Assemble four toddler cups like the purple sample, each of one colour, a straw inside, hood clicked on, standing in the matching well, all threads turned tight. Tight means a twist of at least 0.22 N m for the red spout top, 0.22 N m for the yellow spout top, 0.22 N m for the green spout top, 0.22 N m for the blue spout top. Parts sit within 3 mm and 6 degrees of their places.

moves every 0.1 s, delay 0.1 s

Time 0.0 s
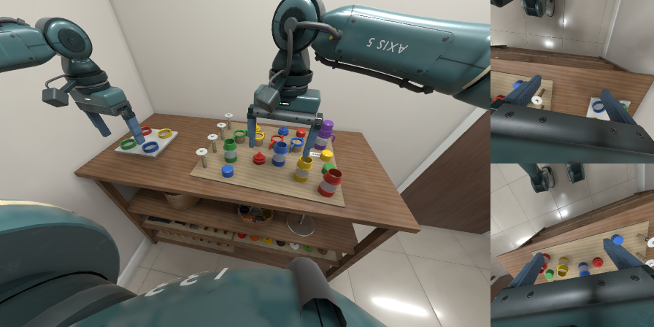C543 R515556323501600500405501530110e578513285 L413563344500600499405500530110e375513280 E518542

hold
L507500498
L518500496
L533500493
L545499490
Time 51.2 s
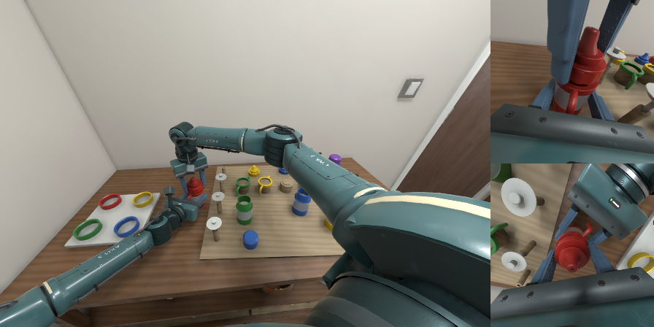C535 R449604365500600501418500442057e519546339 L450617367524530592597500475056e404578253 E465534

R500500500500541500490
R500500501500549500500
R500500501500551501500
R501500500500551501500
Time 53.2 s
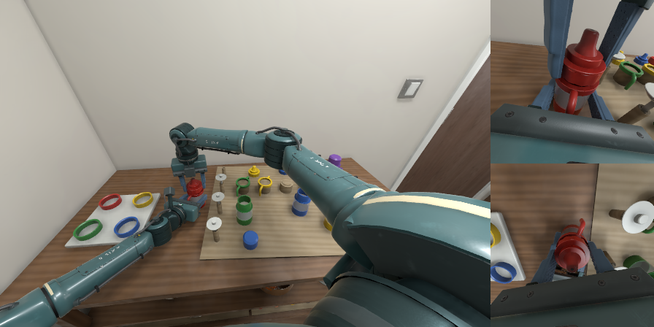C535 R449605365499600500598501518057e519548338 L450618367524530592597500475056e404579252 E465534

R501500500500552499500
R501500500500551499500
R501500500500551499500
R501500500500552500500
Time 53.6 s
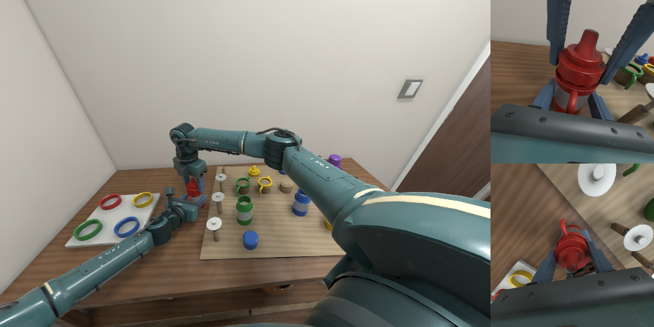C535 R449605365499600500583501445057e519548338 L450618367524530592597499475056e404579253 E465534

R501500500499549500500
R501500500499534500500
R500500500499519499500
R500500500500508499500
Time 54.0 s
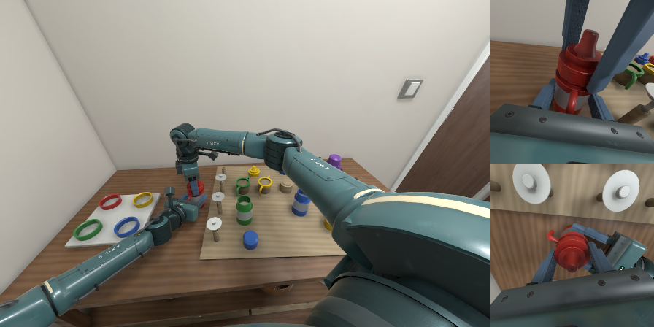C535 R449605365499600501531501405057e520549338 L450618367524531592597500475056e404578253 E465534

hold
R500500500500502500500
hold
R500500500499502500516
hold
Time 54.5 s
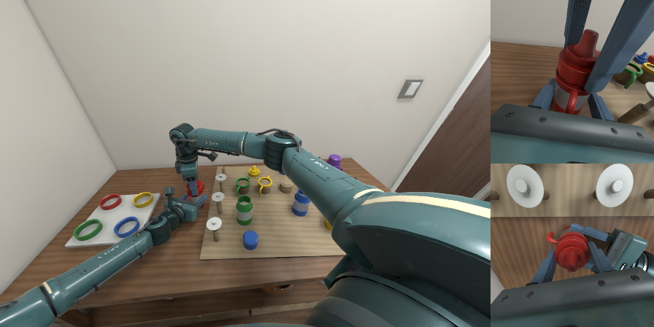C535 R449605365500600501526501403057e519549338 L450618367525530592596500473056e404578253 E465534

R501499500
hold
R500498500
R500491500
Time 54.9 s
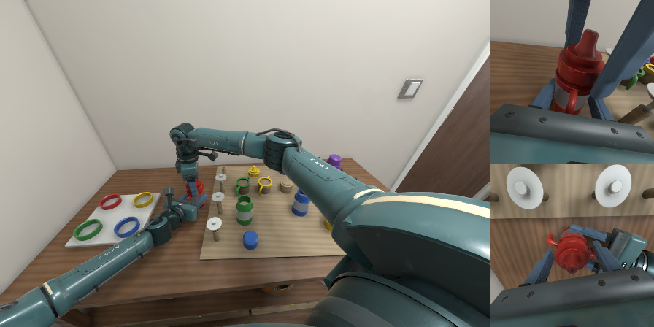C535 R449605365500600500524500403073e519549338 L450618367524530592597500475056e404579253 E465534

R503482501
R515473506500498499500
R527469512500497497500
R537473517501496496500
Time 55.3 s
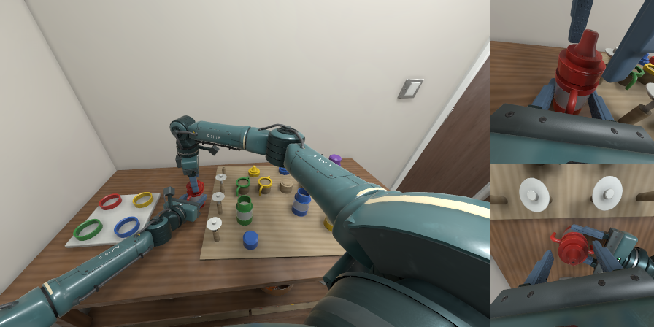C535 R452598366501600500525500403073e522546339 L450618367524530592597500475056e404579253 E465534

R544483519501496496500
R548492521501496496500
R549497522501495496500
R548500522502495496500
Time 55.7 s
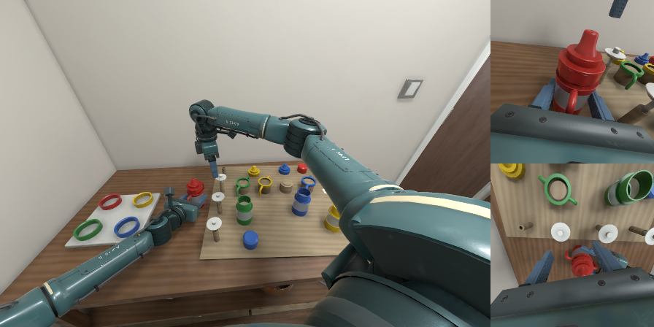C535 R470590374506600502531500405073e534541341 L450618367524530592597500475056e404579253 E465534

R548502521502495495500
R549505521502495495500
R548506522502496496500
R548508522501496496500
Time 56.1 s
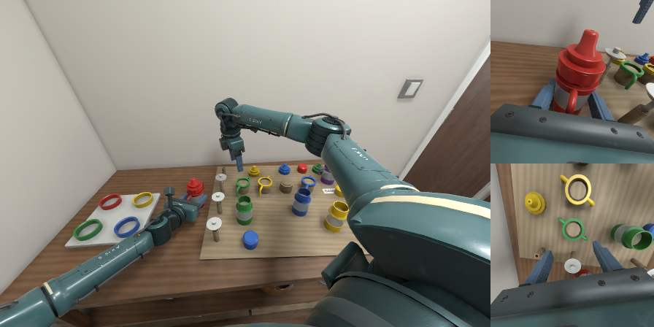C535 R491590384512599505538500407073e548541341 L450618367524530592597500475056e404579253 E465534

R548508522502495496500
R548509521502495496500
R548510521502496496500
R547510521502496496500
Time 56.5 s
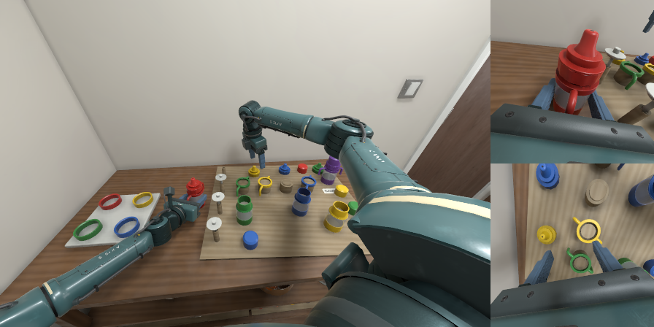C535 R512594393517598509544500410073e559542339 L450618367524530592597500475056e404579253 E465534

R547510522503495496500
R547511522503495496500
R547511521502496496500
R547511521502496496500
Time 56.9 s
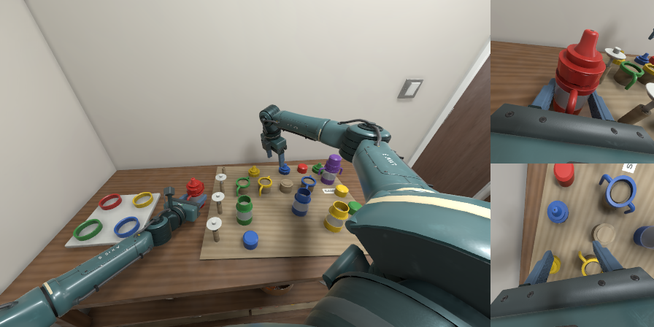C535 R533599403522597513551500414073e567544337 L450618367524530592597500475056e404579253 E465534

R547512521503495496500
R547513521503495496500
R546514521503496496500e505501497
R542515519503496497500
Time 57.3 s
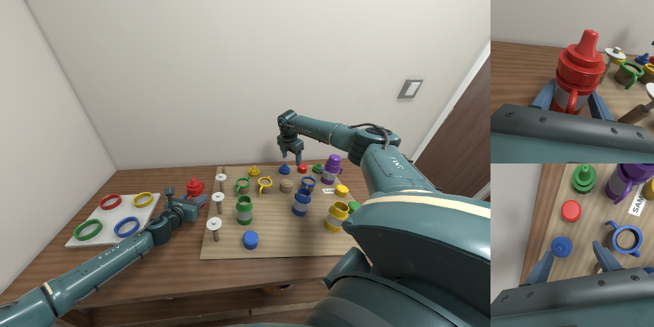C535 R554604412527595518556500417073e572545335 L450618367524530592597500475056e404579253 E465534

R537515517503496498500
R525514511502498498500
R513511507
R504506503
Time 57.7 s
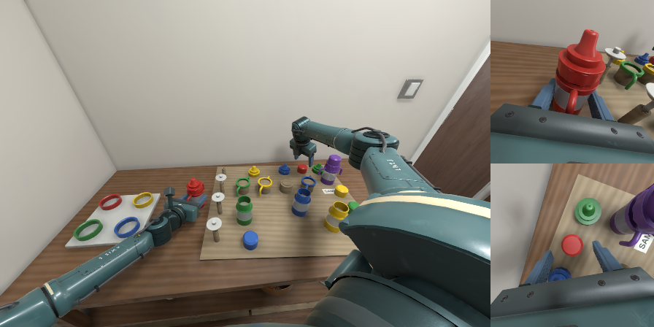C535 R569611419529593522560500420073e572548335 L450618367524530592597500475056e404579253 E465534

R501502501
R500500500500499500500
hold
hold
